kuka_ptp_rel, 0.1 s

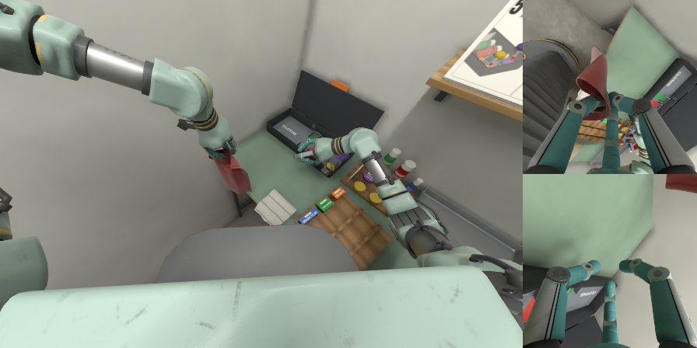R joints 28 32 -21 86 96 -83 -19, 572 -192 907, 35 64 -68, 41 55 73, 32, tips 0 -24 147, 21 12 146, -20 12 147. L joints 116 26 -126 117 105 -57 -68, 473 83 1058, 19 -15 -97, 97 18 16, 0, tips 0 5 147, 3 -8 147, -8 0 147. Torso joints 468. Base. Head -3 56. Camera 97 -5 1491, 55 -3 -83, -5 -100 0

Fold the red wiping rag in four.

R: PTP_REL {A1 0.01, A2 -0.02, A3 0.10, A4 -0.07, A5 0.30, A6 -0.15, A7 -3.53}
L: GRIP(43.1)
